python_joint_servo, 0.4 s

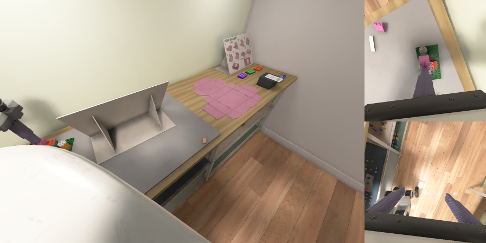R joints 115 79 -87 120 -71 111 -126, 330 -362 306, 0 0 -100, -16 -99 0, 128. L joints 73 119 -94 75 104 -74 -84, 108 743 118, 0 0 -100, 61 79 0, 0. Torso joints 394. Base. Head 30 46. Camera 140 39 564, 60 35 -72, 50 -87 0
right.servo_j([2.005, 1.386, -1.519, 2.098, -1.245, 1.938, -2.201])
right.gripper.move(0.128)
left.servo_j([1.271, 2.075, -1.646, 1.306, 1.809, -1.291, -1.468])
left.gripper.move(0.000)
torso.move(0.394)
base.move(0.000, 0.000, 0.000)
head.move(0.522, 0.801)

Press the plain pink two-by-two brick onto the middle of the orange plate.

right.servo_j([2.008, 1.370, -1.518, 2.099, -1.240, 1.941, -2.183])
left.servo_j([1.290, 2.039, -1.720, 1.264, 1.828, -1.242, -1.489])
head.move(0.520, 0.801)
